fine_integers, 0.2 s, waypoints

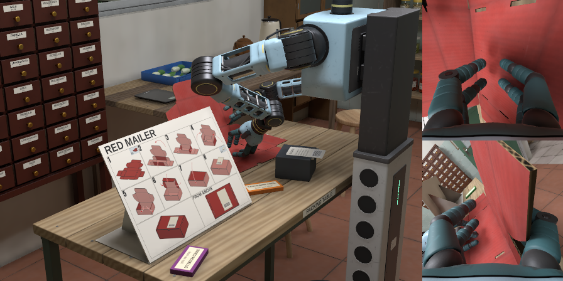R 507 -61 102, 26 94 -24, 71 -35 -61, 49, tips 19 -33 131, 19 33 131, -19 33 131, -19 -32 131. L 399 34 28, 71 -9 -70, -70 8 -71, 20, tips 19 18 131, 19 -18 131, -19 -18 131, -19 18 131. Base. Camera -692 1664 739, 56 -76 -33, -81 -59 -1
50707,-6115,10204,-17974,-5745,-8162,4932,1858,-3254,13124,1857,3298,13097,-1857,3324,13059,-1857,-3226,13146,39900,3406,2753,-16602,18739,-7911,1974,1861,1825,13122,1857,-1770,13099,-1857,-1773,13100,-1857,1788,13134,0,0,0

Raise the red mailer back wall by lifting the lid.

50043,-14422,9493,-18263,-4768,-7916,4972,1858,-3275,13126,1857,3327,13101,-1857,3354,13059,-1857,-3264,13150,40477,4633,4733,-17828,20108,-7678,9314,1850,6959,12449,1857,-4084,13107,-1857,-4087,13107,-1857,7262,12335,-10,4,-1
